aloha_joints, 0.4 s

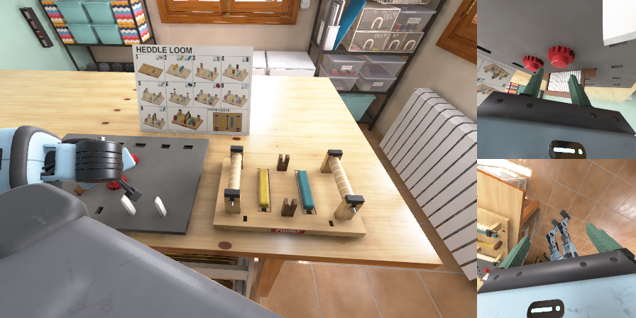R joints 26 103 15 120 -59 98 -111, 318 -403 252, -1 15 -99, -56 -82 -12, 110. L joints 111 90 -111 141 37 -101 -61, 333 496 68, 29 64 -71, -91 41 0, 49. Torso joints 472. Base. Head 24 45. Camera 144 33 474, 65 29 -71, 40 -91 0
[1.938, 1.564, -1.945, 2.466, 0.637, -1.768, -1.072, 0.44, 0.455, 1.799, 0.256, 2.090, -1.033, 1.716, -1.943, 1.00, 0.472, 0.000, 0.000, 0.000, 0.416, 0.784]

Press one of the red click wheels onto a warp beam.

[1.939, 1.563, -1.944, 2.466, 0.639, -1.770, -1.072, 0.44, 0.620, 1.675, 0.083, 2.059, -1.035, 1.743, -1.567, 1.00, 0.471, 0.000, 0.000, 0.000, 0.416, 0.784]
